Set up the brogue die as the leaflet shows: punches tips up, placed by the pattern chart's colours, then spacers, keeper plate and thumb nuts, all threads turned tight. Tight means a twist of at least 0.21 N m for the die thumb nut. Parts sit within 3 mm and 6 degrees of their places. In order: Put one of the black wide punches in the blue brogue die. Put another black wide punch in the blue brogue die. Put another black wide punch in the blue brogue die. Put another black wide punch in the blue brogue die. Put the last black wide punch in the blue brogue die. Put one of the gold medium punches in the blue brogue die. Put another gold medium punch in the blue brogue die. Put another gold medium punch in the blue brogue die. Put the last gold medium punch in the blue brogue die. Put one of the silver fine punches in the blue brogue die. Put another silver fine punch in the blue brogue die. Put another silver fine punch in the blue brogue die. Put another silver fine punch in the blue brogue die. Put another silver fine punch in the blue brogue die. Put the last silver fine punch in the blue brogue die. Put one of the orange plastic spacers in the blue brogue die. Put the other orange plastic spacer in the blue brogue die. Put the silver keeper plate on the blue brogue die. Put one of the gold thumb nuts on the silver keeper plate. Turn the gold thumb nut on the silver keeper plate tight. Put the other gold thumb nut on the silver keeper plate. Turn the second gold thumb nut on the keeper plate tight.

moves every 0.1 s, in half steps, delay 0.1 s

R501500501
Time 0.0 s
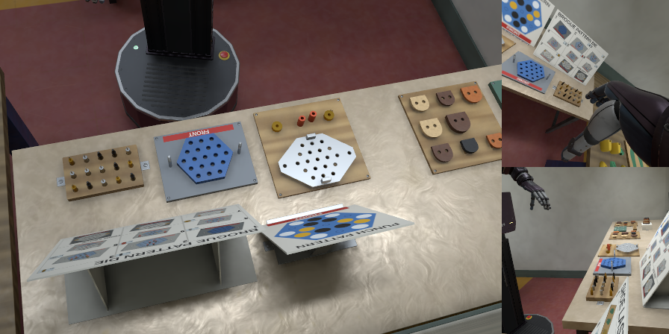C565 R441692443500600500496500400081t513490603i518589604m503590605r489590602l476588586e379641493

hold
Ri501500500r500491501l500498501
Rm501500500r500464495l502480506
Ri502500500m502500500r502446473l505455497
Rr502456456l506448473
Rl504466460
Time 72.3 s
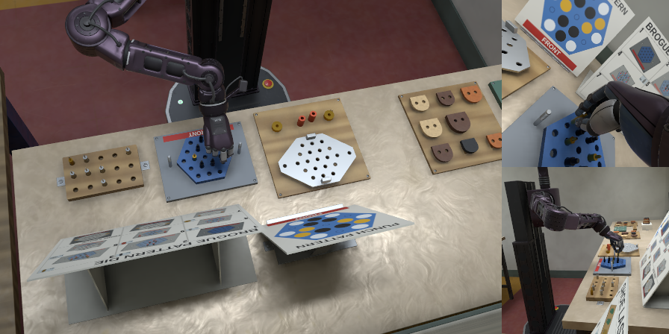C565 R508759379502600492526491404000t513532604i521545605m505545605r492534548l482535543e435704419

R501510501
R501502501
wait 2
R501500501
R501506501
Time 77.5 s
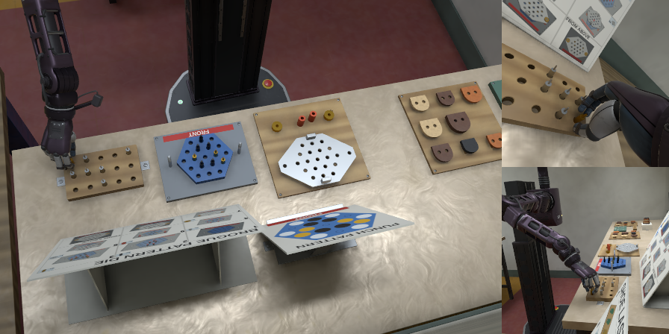C565 R417768375499600491489491401018t512524604i520554605m506555605r492533555l482533550e409689456

Rt500505500i500495500m500495500
Rt500505500i500494500m500494500
Rt500504500i500495500m500495500
Rt500504500i500494500m500494500
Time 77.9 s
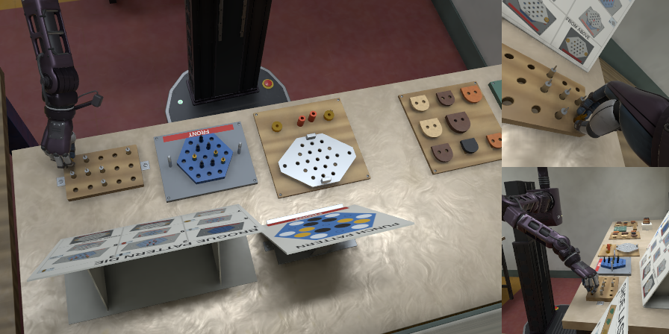C565 R417768375499600491489491401007t513529604i520549606m506549605r492533555l482533550e409689456

Rt500502499i500498499m500498499
Rt501507497i499497498m499497498r500500499l500500499
Rt501512496i499496498m499496497r500500498l500500498
Rt502513495i499495498m499495497l501500498
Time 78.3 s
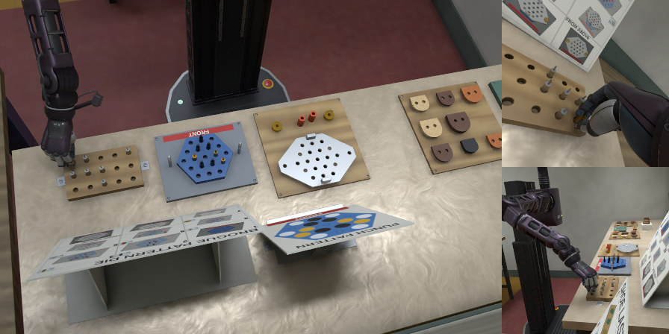C565 R417768375499600491489491401004t512530605i520546605m506546606r492533555l482533550e409689456

R503496500t501512496r500500497l501500498
R503484500i498493497l501500498
R500470500t501510497m500495498r500500498
R501448501r500500498l500500498
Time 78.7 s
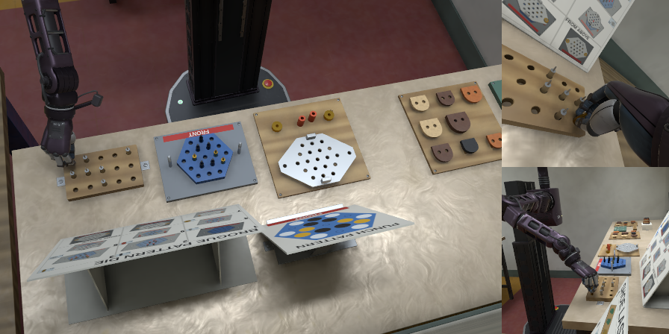C565 R417767374499600491488491401001t513532604i520546606m505545605r492533552l483533547e409689457

R507430501499498501500
R533426501499494501500m500496498r500500498l500500498
R564434500501490501500
R593458498503488500500
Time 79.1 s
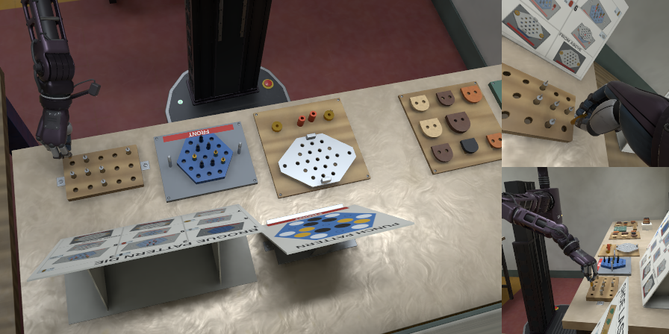C565 R418755375499600491490491401001t513532604i520546605m505545605r492533550l482533545e408685461

R609482497500486500500r500501498l500501499
R616498498500484500500
R616500498500482500500
R617500499500482500500
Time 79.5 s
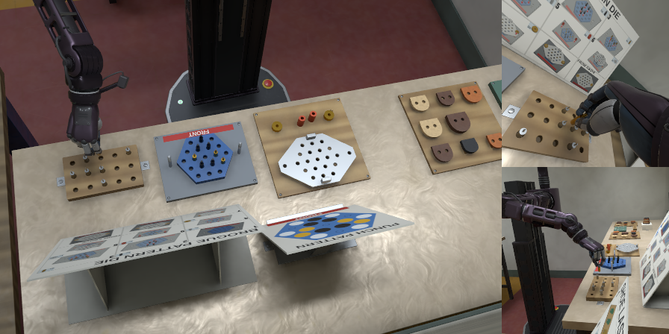C565 R438750374499600491499491400001t513532604i520546605m505545605r492534548l482534544e408687458

R617500499500482500500t500510496r499501499l500501499
R617500499501482499500
R616500498501482499500
R615500499499484499500
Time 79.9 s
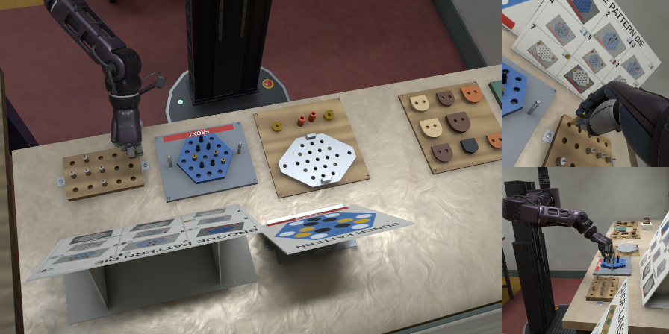C565 R461750374500600491512491401001t513532604i520546605m505545605r491535547l482535543e412691448

R608502501499484499500e534516439
R591514501500486500500e539518443
R572526500500488500500e533518454
R547542501500492500500
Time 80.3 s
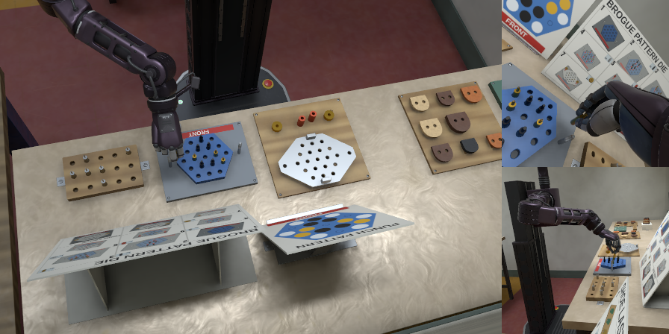C565 R482751373502600491522491403001t512532604i520546605m505545605r491535547l482535543e419695435

R524546501
R507542501500498500500
R503530503
R501516501
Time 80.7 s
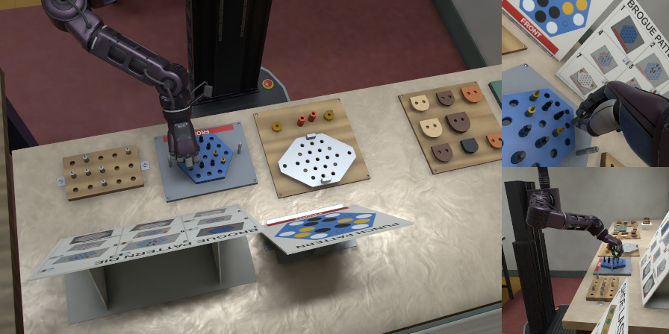C565 R488759373502600492526491404001t512532604i520546605m505545605r491535547l482535543e423699430

R501506501
hold
hold
hold
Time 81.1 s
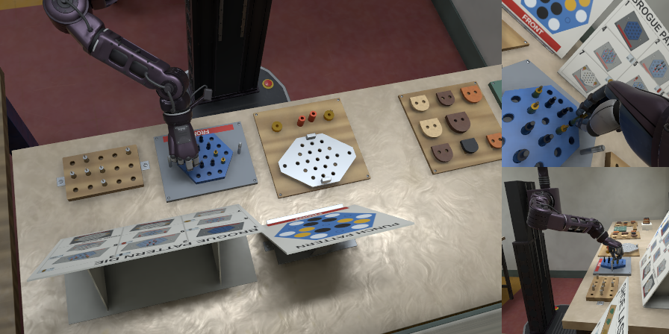C565 R488762373502600492526491404001t512532604i520546605m505545605r491535547l482535543e424700430

R501500501
R501506501
R501510501
R501512501
R501510501
R501510501
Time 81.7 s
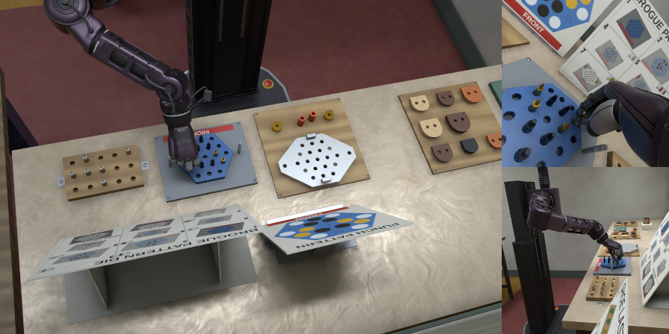C565 R488763374502600492526491404001t512532604i520546605m505545605r491535547l482535543e424701430

R501510501
R501512501
R501508501
R501504501
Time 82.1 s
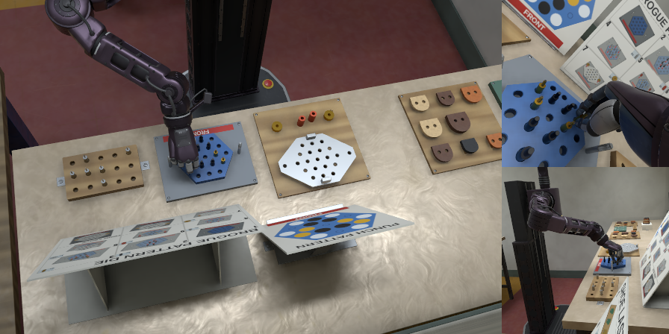C565 R488766374502600492526491404001t512532604i520546605m505545605r491535547l482535543e424702430

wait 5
Ri498492497r500501500
hold
hold
Rt500505498i499496498m500498499
Rt500501500i501500500m500499500r500499500
Rt500498500i500502500m500502500
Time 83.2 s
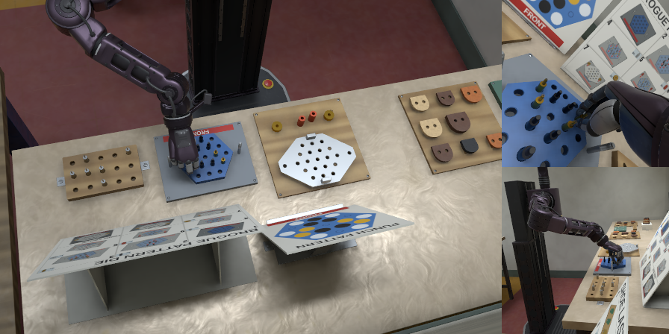C565 R488766374502600492526491404001t512532604i520546605m505545605r491536547l482535543e424702430

Rt500496500i500504500m500504500
Rm500504500
hold
R501500501i500502500m500503500r500500501l500500501
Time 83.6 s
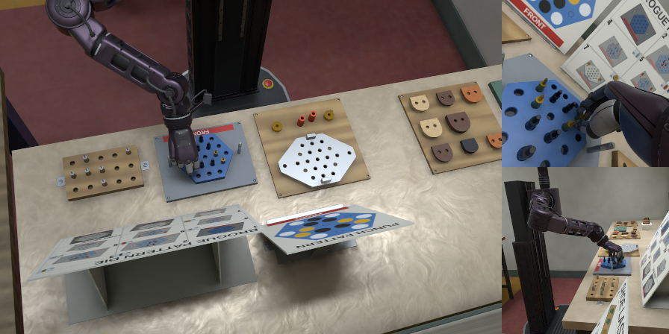C565 R488766374502600492526491404008t512529604i520550605m505549605r492535547l482535543e424702430

Rr500500503
R501492501m500502500r500501504l500498504
R501478501t500499500i500501500r500499505l500499503
R496460499500502500500t500499501r500499503l501498505
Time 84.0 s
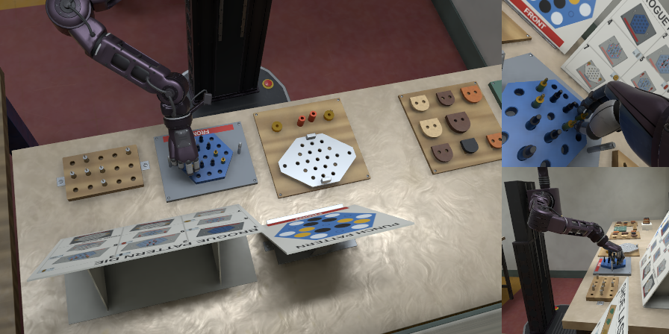C565 R488766374502600492526491404011t512528604i520552605m505551605r492535550l482535544e424702430

R486444497500504500500r500500502
R463444492500508500500t500497500i500503500m500503500r500500502
R429458484500512500500
R403478479500514500500r500500502l500500501
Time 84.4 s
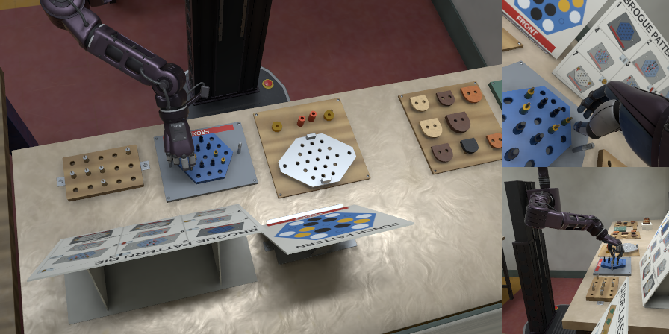C565 R485757373502600491523491403014t512526605i520553605m505552605r492534553l482533549e422698432

R392490477500518500500
R392498477500522500500r500500501
R392500474499524501500
R393500475499522501500
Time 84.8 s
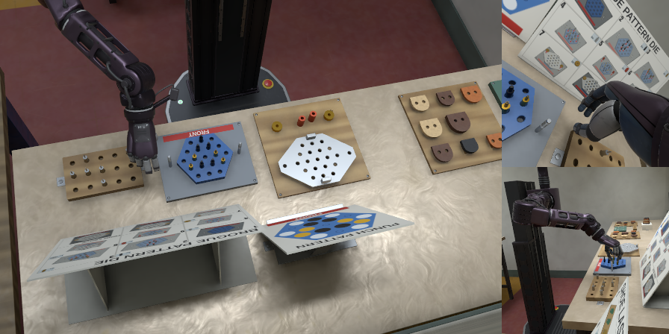C565 R464754368501600492511491401018t512524604i520555605m505555605r492534555l482533550e415694441

R396502475500522500500
R409514479500520500500
R429534484499518501500
R456548491500514503500
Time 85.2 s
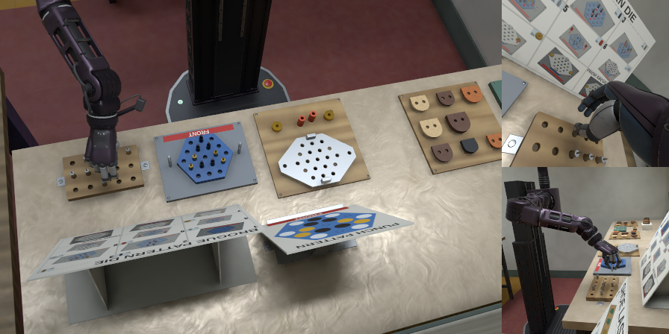C565 R444755363500600491496491400018t512524604i520555605m505555605r492534555l482533550e413692446

R482552496501512501500
R497546500
R503538500
R501524501
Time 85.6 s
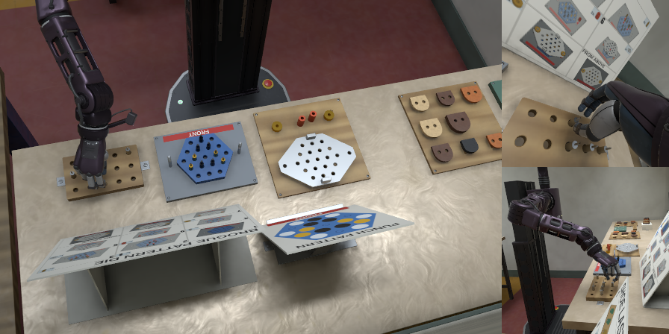C565 R438765362499600492489492401018t512524604i520555605m505555605r492534555l482533550e414694444

hold
hold
hold
hold
hold
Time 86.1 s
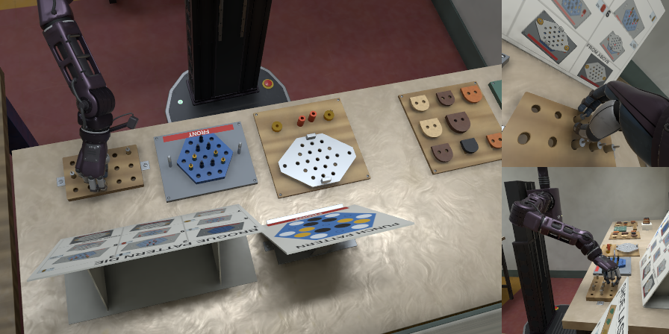C565 R438768362499600492489492401018t512524604i520555605m505555605r492534555l482533550e415696443

R503498500
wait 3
Rt500504500i500495500m500495500
hold
Ri500495500m500495500
Rt500503501i500495500m500495500
Rt500503500i500495500m500495500
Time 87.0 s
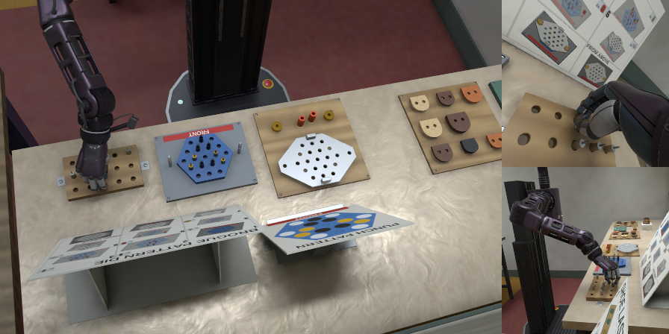C565 R438768362499600492489492401010t512528604i520550605m505550605r492534555l482533550e415696443

Rt500504500i500495500m500495500
Rt500505500i500494500m500495500
Rt501503499i499498499m500499499
Rt501507497i499497498m500498498r500500499l500500499
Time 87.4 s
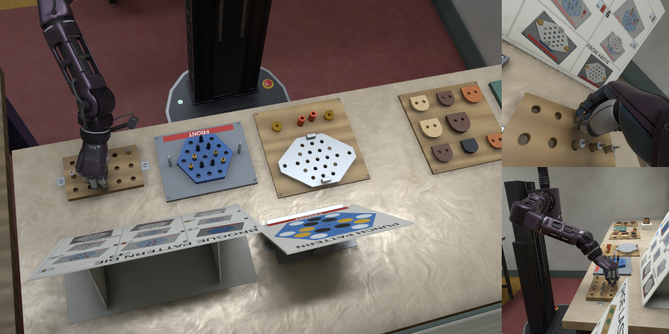C565 R438768362499600492489492401004t512530605i521546606m505546606r492534555l482533550e415696443

Rt502512495i498496497m500496497r500500497l501500498
R501492501
R501478501t501510497i498494498m500495498l501500498
R501458501r500500498l501500498
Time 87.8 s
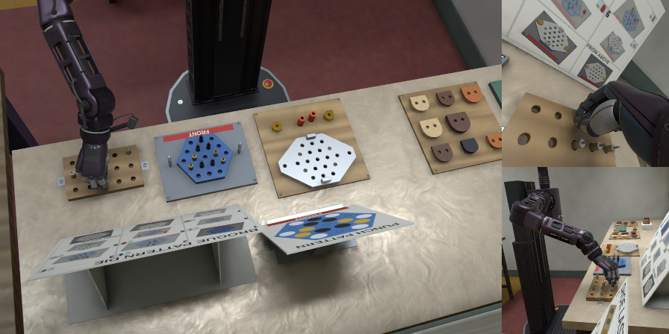C565 R438768362499600492489492401002t513532604i520546605m505546605r492534553l483533548e415695443

R501438501499498501500r500500498
R516426510500496500500r500500498l500500498
R540426522500492500500
R566444536500490500500i499493497m499495497r500500498l500500498
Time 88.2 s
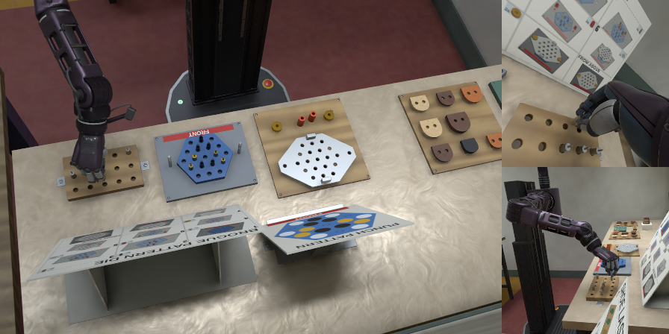C565 R438757362499600491490491401002t513532604i520546606m505545605r492534551l483533546e413692446

R589470546500488500500
R599492550500486500500
R601500553500482500500i498494498m500496498r500501498l500501499
R603500555500482500500
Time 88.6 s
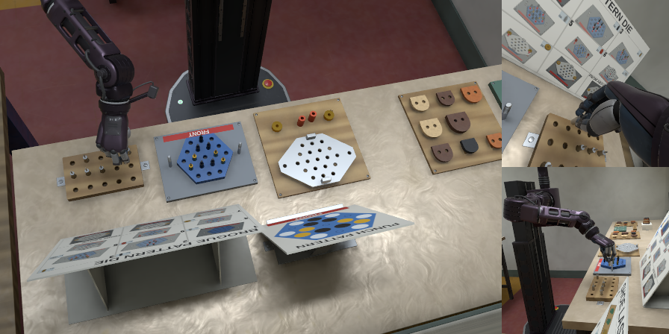C565 R454750370499600491498491400001t513532604i520546605m505545604r492534549l483533545e412691448

R603500555501482499500
R601500553501482499500e518512464
R603500555501482499500e523514459
R600498552500482500500e530516451
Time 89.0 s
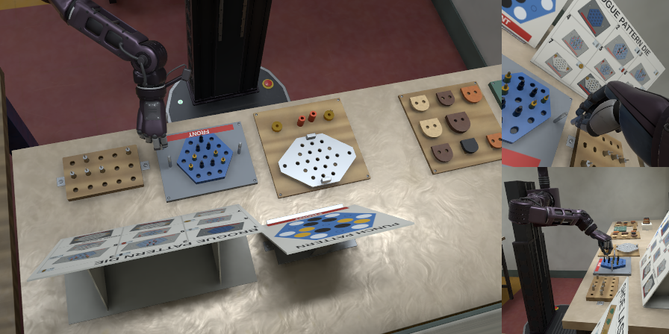C565 R474750381501600491510491401001t513532604i520546606m505545604r492535548l482534544e415693443

R597502552501484501500t500510496r499501499l500501499
R587508545500486500500
R576522540501488499500
R553536529501490499500
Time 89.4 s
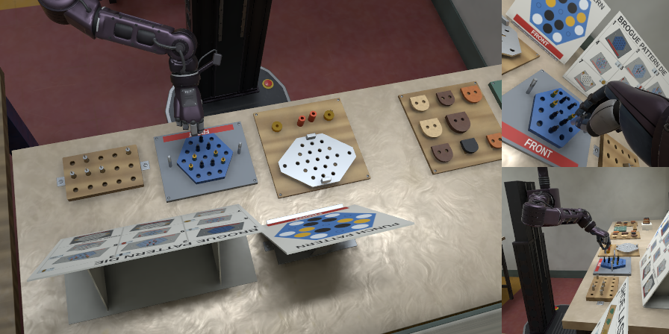C565 R493750391501600491521491403001t513532604i520546606m505545605r491535547l482534543e421697432

R530546518500492500500
R511546508
R504538504500498500500
R501524501
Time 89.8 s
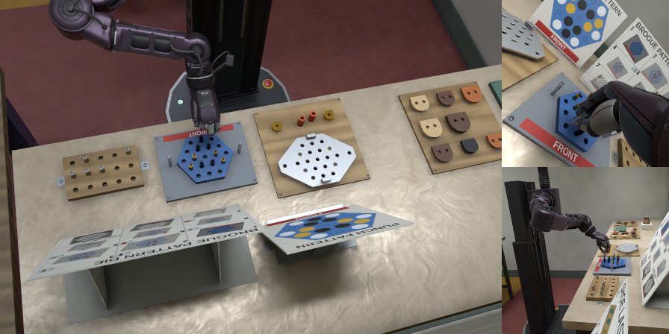C565 R500758395502600491526491404001t512532604i520546606m505545605r491535547l482535543e426703428

hold
hold
hold
R501500501
R501504499
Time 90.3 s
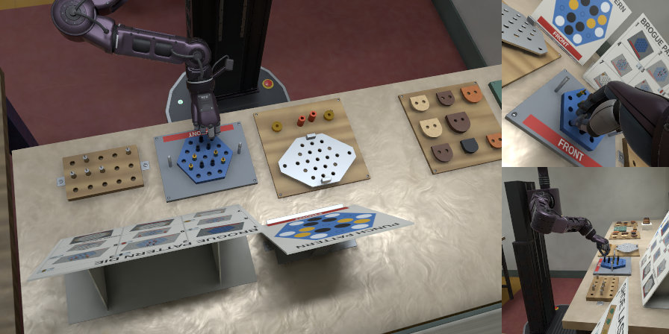C565 R500762395502600491526491404001t512532604i520546606m505545605r491535547l482535543e427705428

R501508499
R503512500t500509497i499493497m500497499r500501500l500501500
R503512500
R503510500
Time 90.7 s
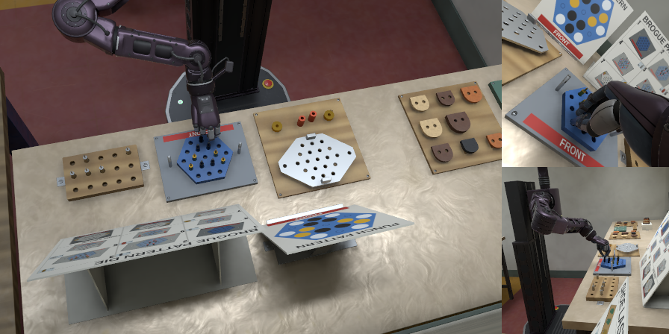C565 R500763395502600491526491404001t512532604i520546605m505545605r491536547l482535543e427705428

R501510501
R501512501
R501510501
R501506501
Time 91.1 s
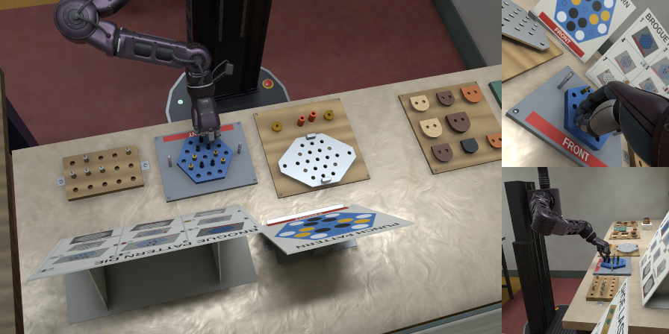C565 R500766395502600491526491404001t512532604i521545605m505545605r491536547l481535543e427707428

hold
hold
hold
Rt501505499i499497499m500498499
Rt500499500i500499500m500499500
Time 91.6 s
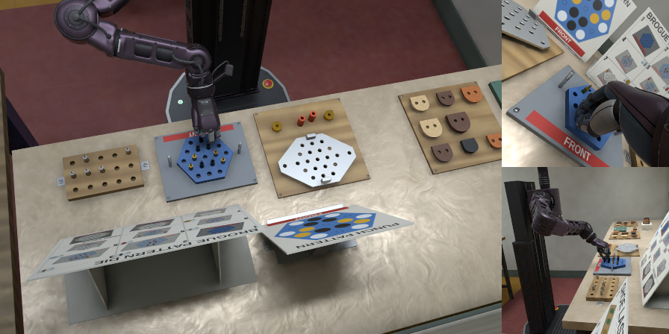C565 R500766395502600491526491404001t512532604i521545605m505545605r491536547l481535543e427707428

Rt500498500i500502500m500502500
Rt500496500i500504500m500505500
hold
Ri500503500
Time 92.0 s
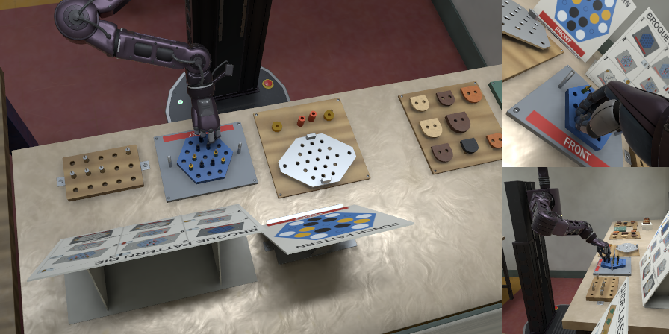C565 R500766395502600491526491404005t512529604i521547605m505547605r491536547l481535543e427707428

Rt500501500
hold
R501492499m500502501
R501478499
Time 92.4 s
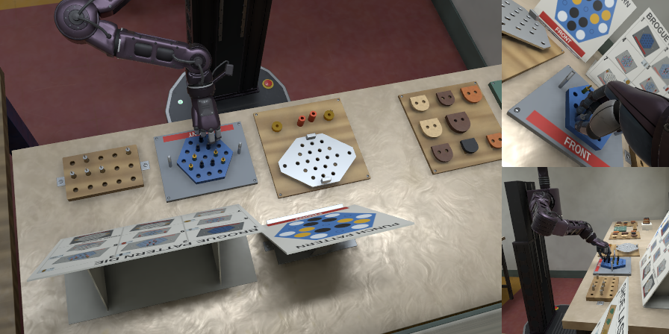C565 R500766395502600491526491404009t512528604i521550605m505549605r491536547l481535543e427707428

R494458497500502500500m500502501
R483440495i500501500m500502500
R456442485500506500500t500496500i500504500m500504500r500500501l500500502
R423462473500510500500t501496500i499504500r500498505l501498504
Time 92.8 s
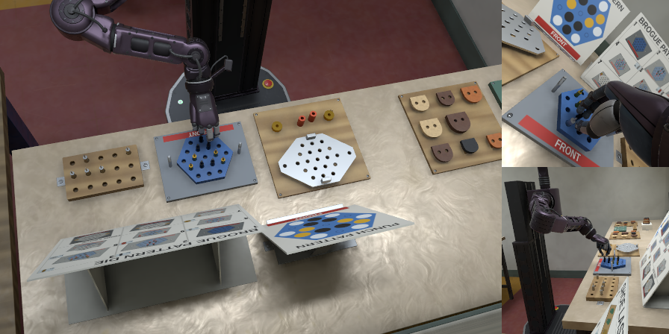C565 R499759394502600491525491404009t512529604i521550605m505551606r491536547l481535543e425703429

R399482464500512500500t501496500r500499504l501498505
R390494461500514500500i499502500r500498506l500499503
R392498460500518500500l500500502
R390498458500520500500
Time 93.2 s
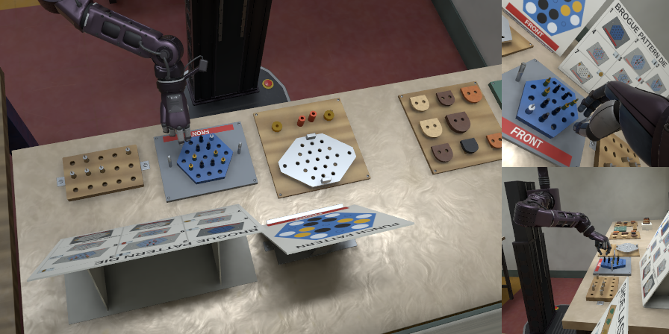C565 R480754387502600491518491402017t512525604i520554605m505555606r491535552l482534547e415695441

R389500457499520501500r500500502l500500501
R387500458499520501500l500500501
R392500460500520500500
R392500460500520500500
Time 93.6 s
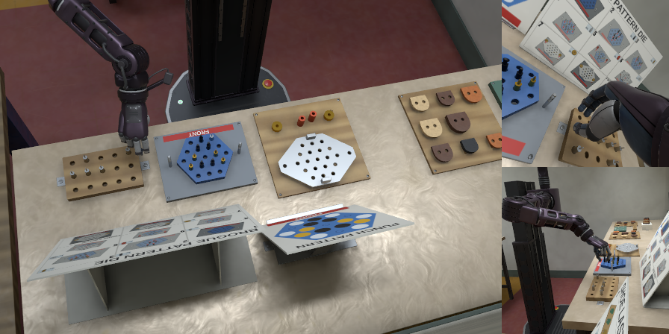C565 R458754379501600491505491401018t513525604i520555605m505555606r491534555l482534549e411690451

R403512465500518503500
R423530473500516503500
R452546481499512501500
R477554489500508500500
